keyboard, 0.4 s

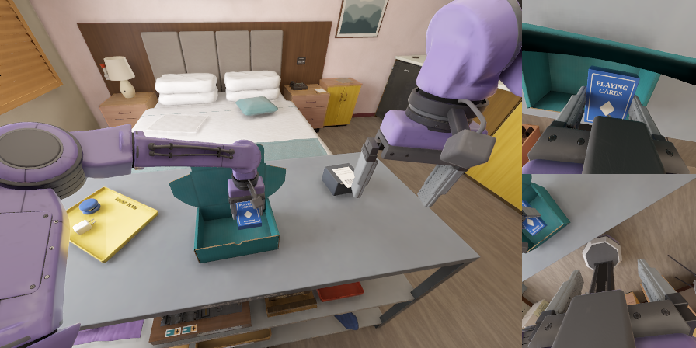R 210 226 228, 0 100 0, 98 0 -18, 94. L -41 483 398, 0 100 0, 98 0 19, 70. Base. Camera 1421, 0 64 77, 100 0 0

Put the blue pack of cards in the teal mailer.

L> a1 f55 x1
